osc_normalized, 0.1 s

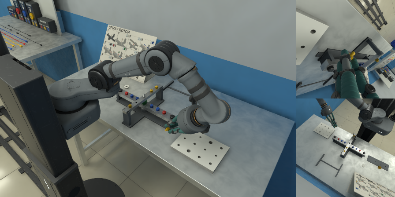R 298 -347 107, 14 64 -76, -98 19 -3, 18. Base. Camera -274 -706 777, 61 51 -61, 64 -77 -1

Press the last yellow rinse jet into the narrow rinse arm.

[0.038, 0.129, 0.027, 0.065, -0.192, 0.144, 0.88, 0.000, 0.000, 0.000]
